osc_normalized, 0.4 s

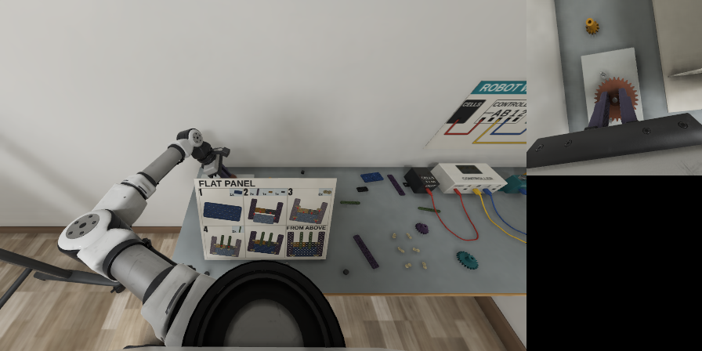R 751 150 90, 3 -43 -90, -100 -8 0, 17. Base. Camera 248 0 685, 65 0 -76, 0 -100 0

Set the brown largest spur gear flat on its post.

[0.002, -0.002, -0.083, 0.000, 0.000, 0.007, 1.00, 0.000, 0.000, 0.000]
